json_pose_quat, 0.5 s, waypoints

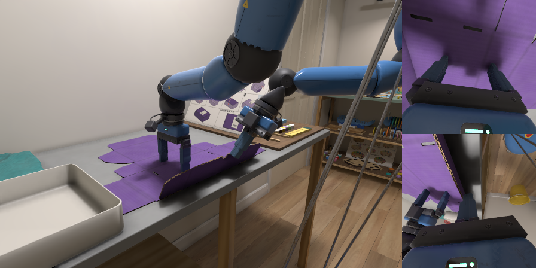R 330 46 71, 29 45 -84, -94 0 -33, 0. L 504 126 15, 0 0 -100, 100 -1 0, 93. Base. Camera -54 569 311, 68 -68 -28, -71 -71 0
{"right": {"position": [0.330, 0.046, 0.071], "rotation": [0.278, -0.704, 0.651, 0.049], "gripper": 0.000}, "left": {"position": [0.504, 0.126, 0.015], "rotation": [0.001, 0.709, 0.705, 0.001], "gripper": 0.093}, "base": [0.000, 0.000, 0.000]}

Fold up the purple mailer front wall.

{"right": {"position": [0.400, 0.048, 0.069], "rotation": [0.221, -0.702, 0.676, 0.048]}, "left": {"position": [0.500, 0.127, 0.006], "rotation": [0.003, 0.707, 0.707, 0.003], "gripper": 0.094}}
